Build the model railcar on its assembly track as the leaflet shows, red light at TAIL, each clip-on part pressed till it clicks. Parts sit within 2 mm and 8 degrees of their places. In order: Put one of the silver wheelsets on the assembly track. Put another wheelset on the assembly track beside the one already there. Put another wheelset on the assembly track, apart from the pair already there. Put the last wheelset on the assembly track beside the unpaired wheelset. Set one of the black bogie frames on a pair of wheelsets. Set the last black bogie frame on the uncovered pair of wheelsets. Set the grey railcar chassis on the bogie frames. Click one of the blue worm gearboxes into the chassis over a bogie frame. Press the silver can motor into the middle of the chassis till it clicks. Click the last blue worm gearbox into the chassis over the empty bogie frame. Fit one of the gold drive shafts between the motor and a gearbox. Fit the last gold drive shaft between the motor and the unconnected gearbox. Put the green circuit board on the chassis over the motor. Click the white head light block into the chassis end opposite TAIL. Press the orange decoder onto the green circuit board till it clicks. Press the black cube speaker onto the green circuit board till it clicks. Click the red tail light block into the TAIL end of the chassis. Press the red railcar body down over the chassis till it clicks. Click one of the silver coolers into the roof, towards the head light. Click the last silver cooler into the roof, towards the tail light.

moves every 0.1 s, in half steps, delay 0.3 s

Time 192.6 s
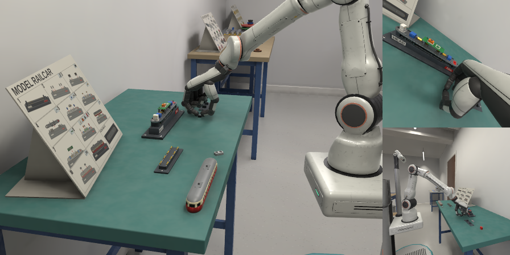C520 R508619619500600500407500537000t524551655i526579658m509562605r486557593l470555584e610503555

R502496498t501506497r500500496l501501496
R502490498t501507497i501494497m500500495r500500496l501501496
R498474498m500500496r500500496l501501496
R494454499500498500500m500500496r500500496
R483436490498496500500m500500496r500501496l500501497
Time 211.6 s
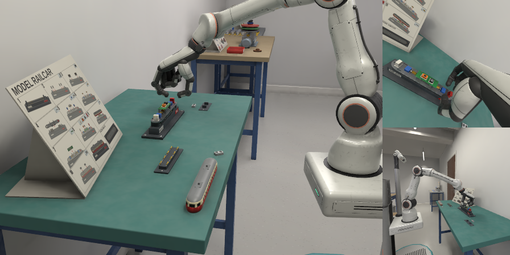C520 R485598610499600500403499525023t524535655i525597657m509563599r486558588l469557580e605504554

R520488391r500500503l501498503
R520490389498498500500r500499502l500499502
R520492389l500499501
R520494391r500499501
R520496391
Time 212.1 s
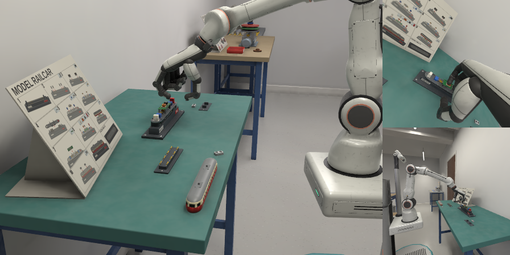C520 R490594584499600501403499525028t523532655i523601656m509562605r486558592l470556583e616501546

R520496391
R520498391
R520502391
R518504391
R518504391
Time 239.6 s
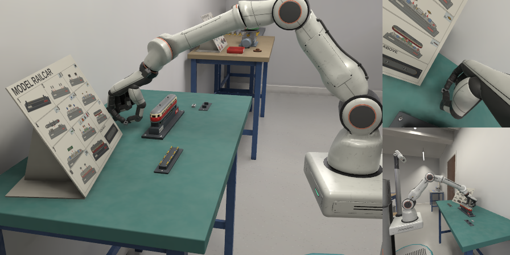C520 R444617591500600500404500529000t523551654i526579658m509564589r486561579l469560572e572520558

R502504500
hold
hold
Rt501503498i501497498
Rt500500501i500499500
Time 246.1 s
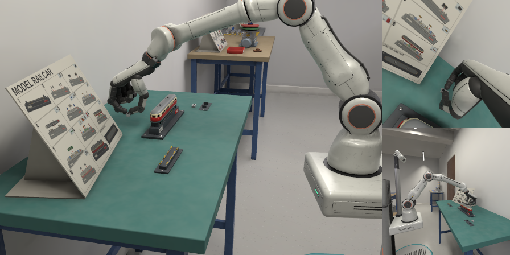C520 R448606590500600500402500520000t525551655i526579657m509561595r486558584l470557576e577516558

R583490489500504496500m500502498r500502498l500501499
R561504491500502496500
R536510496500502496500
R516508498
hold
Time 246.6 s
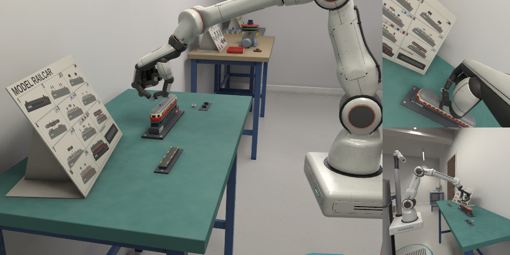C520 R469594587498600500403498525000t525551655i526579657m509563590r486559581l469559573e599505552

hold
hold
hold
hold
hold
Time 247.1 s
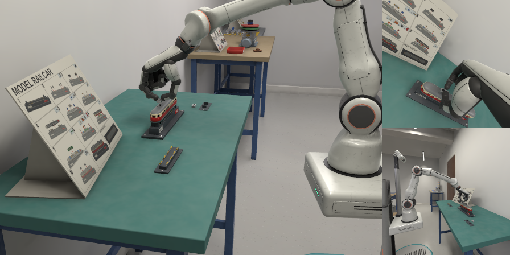C520 R474595587500600500403500526000t525551655i526579657m509564589r486560580l469559572e602504551

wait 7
R502502502
R502506504500502500500
R502510504
R502510500
R502508500
R502504500
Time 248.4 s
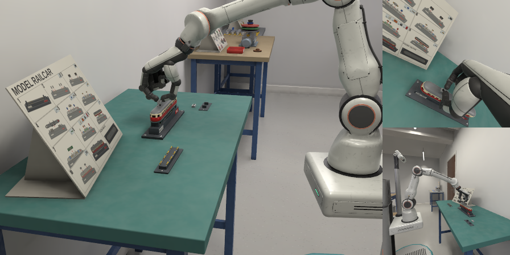C520 R474596587500600500404500527000t525551655i526579657m509564589r486560580l469559572e601504551

R502502500
hold
hold
R502500500t502512495i502489494m500499502r500501501l501499501
R502502500t503519490i503483489l501499502
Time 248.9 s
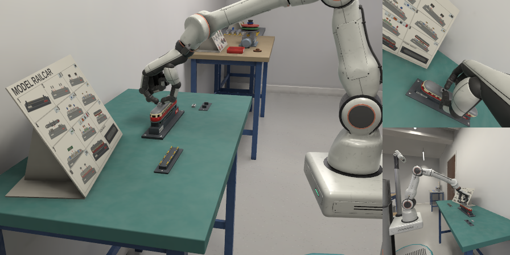C520 R474598587500600500404500527000t525551655i526579657m509564589r486560580l469559572e601505551

R504504500t504523488i504479487m500500501l501500501
R504508500t503524487i503478486m500501499r499501499
R504514500l500501499
R506518499
R506522499m500500499
R508524499
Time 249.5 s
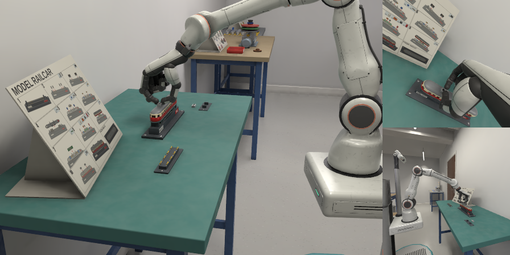C520 R474599587499600500404499527000t525551655i527579657m509564590r485561580l469559573e601504551

R508526499
R508528499
hold
R508528499
hold
hold
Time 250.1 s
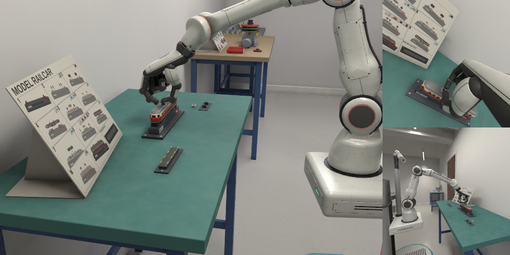C520 R474599587499600500404498527000t525551654i527580657m509564589r485561580l469560573e601504551

R506520499
R504512500
R504508500
R504504500
R502502500
R502502500t502518491i503482490
Rt501506497i501494497
Rt501500500i501500500
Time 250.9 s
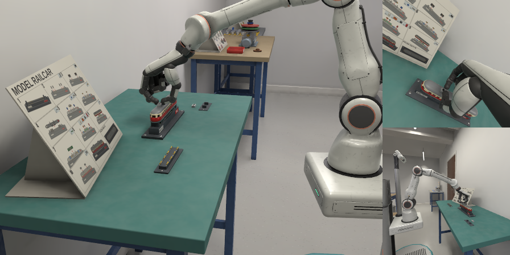C520 R474599587500600500404500527000t525552655i527579657m509564589r485561580l469560573e601505551

Rt501498500i501501500
Rt500497500i500503500
R502500500t500496500i500503500
Rt500496500i500507500m500499503r500499502l500499502
Rt500498500i499505500m500499508r500500505l500500504
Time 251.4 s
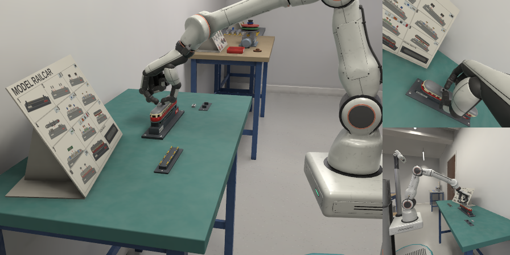C520 R474599587500600500404500527000t525551655i527580657m509564589r485561580l469560573e601505551

Rm500497511r500497508l500498505
Ri499500499m500498510r500499504l502497508
R504496502m500500508r501496506l502496505
R510482515m500500503r501498505l501499503
R516466534m500501503l500500503
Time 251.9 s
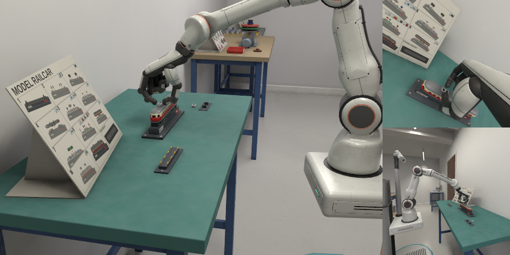C520 R474599587500600500404500527006t525547655i526587657m509562596r485560585l468559576e601505551

R527464561r500500503
R540472584r499500502
R545480598l501500501
R546488601500498500500
R546496601
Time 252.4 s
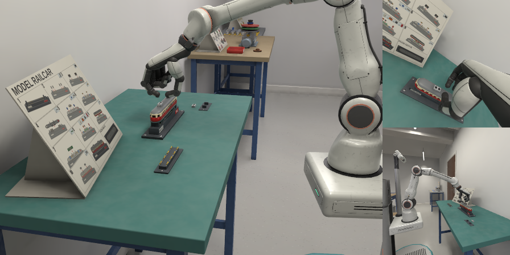C520 R477594594500600500404500527006t525547655i525586656m509562604r486557592l469556583e603504552

R545504600500498498500
R545508600
R548514601
R545522598500498500500
R543530594
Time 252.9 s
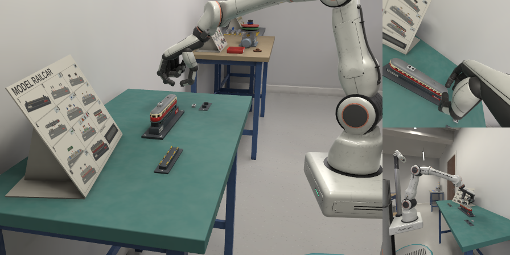C520 R489591622500600499403500525006t525547655i525586656m509562605r486557593l470556584e604505558

R540542586
R534550571502500500500
R521548544
R510540521
R504522504
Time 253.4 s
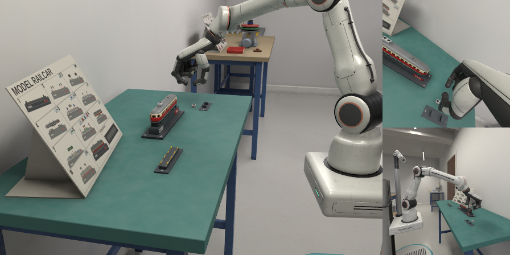C520 R501600650500600499403500523006t525547655i525586656m509562605r486557593l470556584e600510573

hold
hold
R500498498
R500502496
R499512490
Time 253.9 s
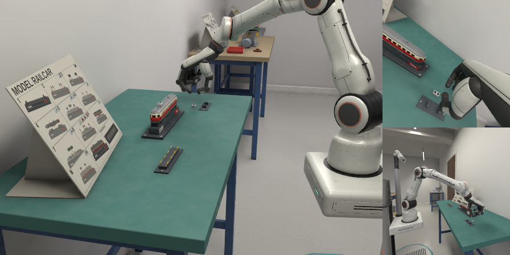C520 R503607655500600499403500523006t525547655i525586656m509562605r486557593l470556584e599512576

R496522484500498500500
R498532486
R501536492
R502532498
R502526498
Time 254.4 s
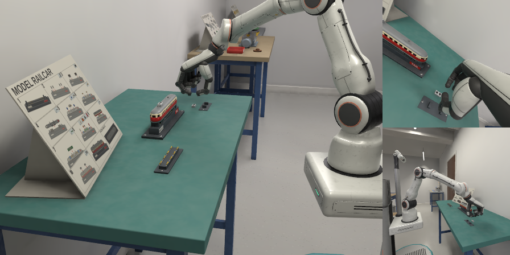C520 R503611653500600500403500522006t525547655i525586656m509562605r486557593l470556584e598512576

R502516500
R502512498
R500508498
R500504498
hold
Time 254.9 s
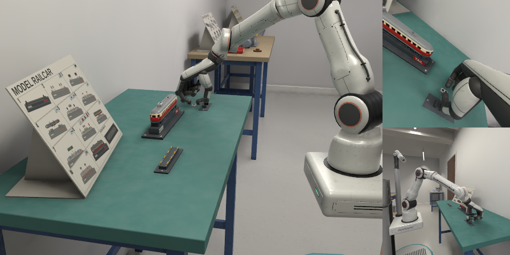C520 R503618653500600499403500522006t525547655i525586656m509562605r486557593l470556584e597513577

Rt500503500i500497500
Rt499505500i500495500
R502500500
Rt500504500i501495500
R502498498t500503500i500495500
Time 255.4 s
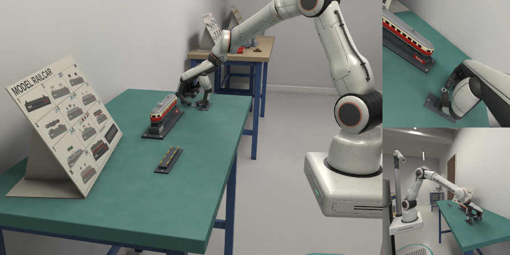C520 R503620652500600499403500522002t525549655i525584657m509562605r486557593l470556584e596513578

Rt500498500i500499500
Rt500500498i500499498r500501500
Rt501502498i501498498m500500497r500501497l500500497
Rt501504498i501496498m500500495r500500496
R502492500r500500496l501500496
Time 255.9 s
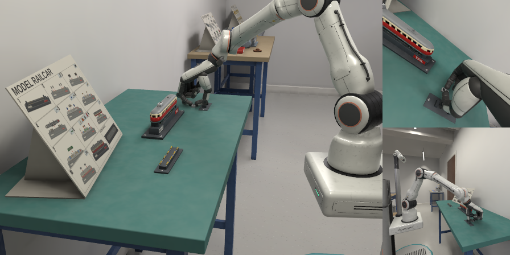C520 R503620652500600500403500522000t524551655i526581657m509562605r486557593l470556584e596513578

R502482498t500505499i500496499m500500495r500500496l501501496
R500468496i500495498m500500496r500501496
R495452493t501506498m500500496r500501496l501501497
R490436479t501507497i501494497m500500496r500501496l501501497
R482428462502502500500m500500496r500501496l500501497
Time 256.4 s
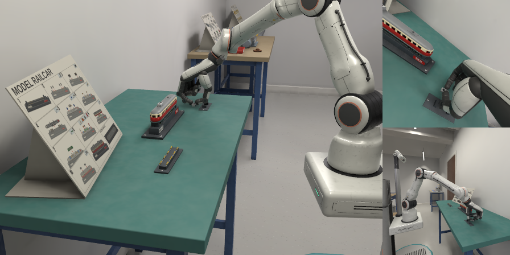C520 R503617652500600500403500522000t524551655i526580656m509562598r486557588l470557579e597513577

R472432445m500500496r500501496l500501497
R462442434500502500500m500501496l500501497
R459456426r499502497
R455464419
R454474417m500501499l500501499
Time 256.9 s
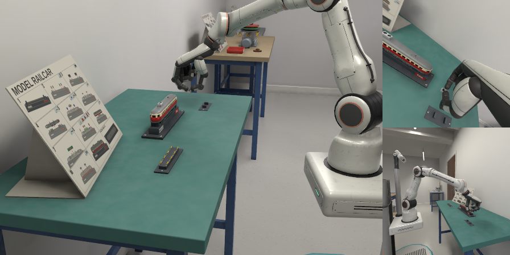C520 R496600641500600500403500524000t524551655i526580657m510562592r486558582l469558574e600508568

R454484417500502500500r500502499
R457490420
R462496430
R472504449
R482508466498500502500
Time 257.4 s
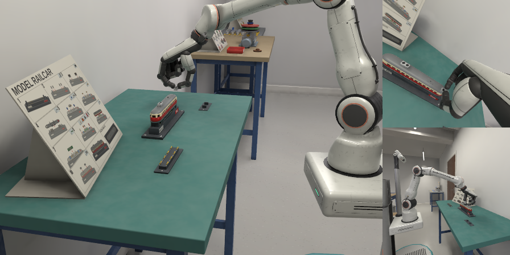C520 R485594621500600501403500525000t524551655i526580657m509564590r486560580l469560572e601506560

R492506483
hold
hold
hold
hold
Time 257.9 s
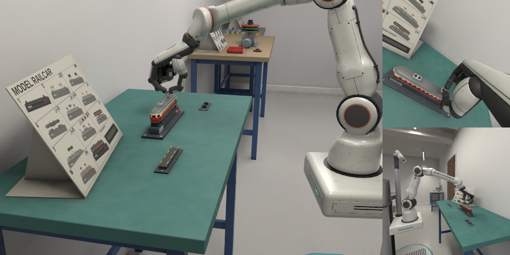C520 R479595611500600500403500525000t524551655i526580657m509564589r486561579l469560572e599506557

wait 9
R502504500
R504508500
R504510500
R502510500
R502508498
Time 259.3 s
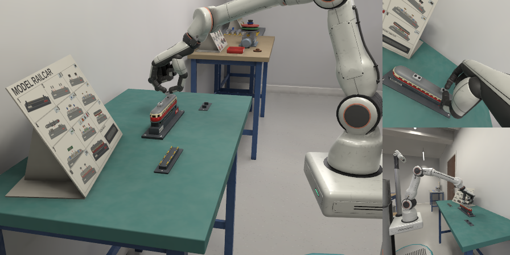C520 R479596611500600500403500525000t524551655i526580657m509564589r486561579l469560572e599506557

R502506498
hold
hold
hold
R502500500t502512494i502489494m500499501r500499501l501499501
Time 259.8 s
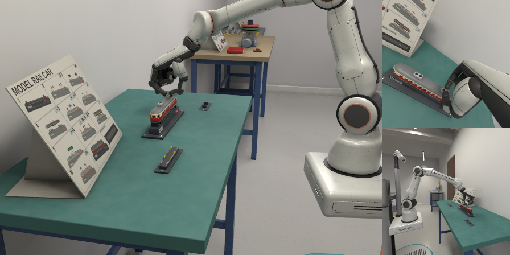C520 R479598611500600500403500525000t524551655i526580657m509564589r486561579l469560572e599506558

R502502500t503519490i504482490m500499502r500499502l501499502
R504506500t503523487i504479487m500500501r500500501l501499501
R504508500m500501499r499501499
R506514499i505478487l500500499
R506518497500500498500
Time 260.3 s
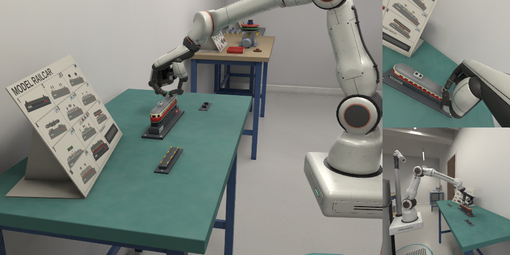C520 R479598611500600500403500525000t524552655i526580657m510563590r486560580l469559573e599506558

R506522497
R508524499
R508526499
R508528499
hold
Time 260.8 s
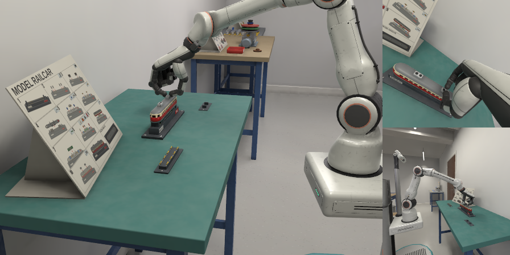C520 R479599611499600500403499525000t524552654i526580657m509564589r485561580l469559573e599506558

hold
R506520499
R506512499
R504508500
R504504500
R502502500
R502502500t503518491i504483490
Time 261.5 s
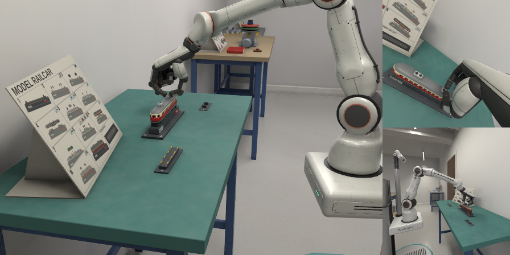C520 R480599611499600500403499525000t524552654i526580656m509564589r485561580l469559573e599506558

Rt501506497i501494497
Rt499499500i499501500
Rt498498500i494502500
Rt500497500i499503500
Rt500497500i499504500
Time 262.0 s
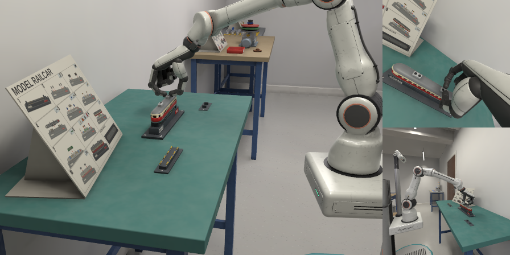C520 R480599611500600500403500526000t525552655i530579656m509564589r485561580l469559573e599506558

R502498500t500496500i498505500
Rt500498500i498504500m500499503r500499502l500499502
Rm500499508
Rt501500500m499499508r500497509l501497507
R502496500m499500509r500499506l501499505
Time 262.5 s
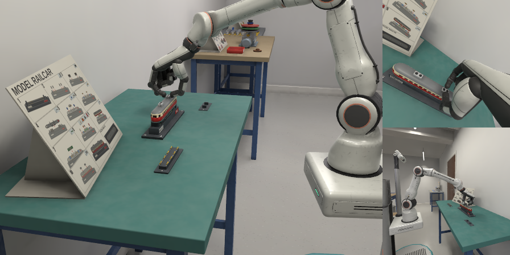C520 R480599611500600500403500525004t524548655i526584656m509564589r485561580l469559573e599506558

R504480500m500500503r500499504
R508460497t500497500i500502500m500500503r500500503l501500502
R520442496t500494500i499506500m500500503l501500502
R531434492t500494500r500500503l501500502
R551436488m500500503r500500503l500500502
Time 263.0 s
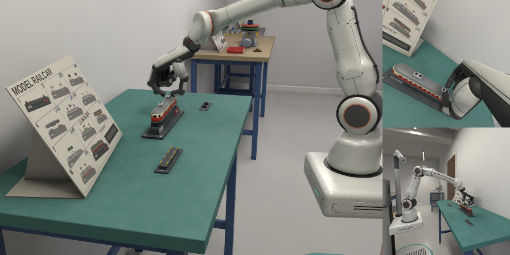C520 R480598611500600500403500525006t524547655i525587657m509563600r485558587l469557579e599506558

R567450484m500500503r500500503l500500502
R571468484l500500502
R567484484m500499502r500499502l501499502
R549498488
R533506492
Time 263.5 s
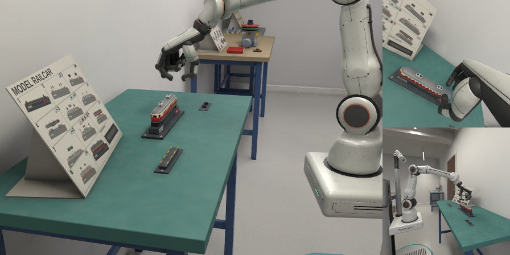C520 R490583609499600500403499525015t524541654i524593657m509562604r486558592l469556582e611502551

R518508496
hold
hold
hold
hold
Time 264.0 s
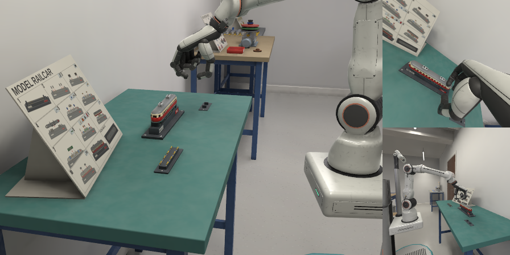C520 R502581606499600500403499525015t524541655i524593657m509561606r486557594l470555584e620501546

hold
hold
hold
hold
hold
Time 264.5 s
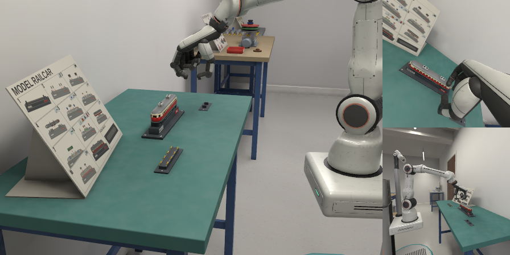C520 R502582606500600500403500525015t524541655i524593657m509561606r486557594l470555584e620501546

hold
hold
hold
hold
hold
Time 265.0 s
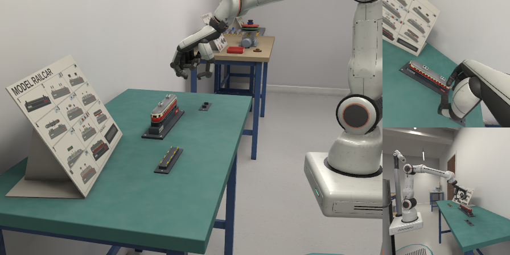C520 R502582606500600500403500525015t524541655i524593657m509561606r486557594l470555584e620501546

done
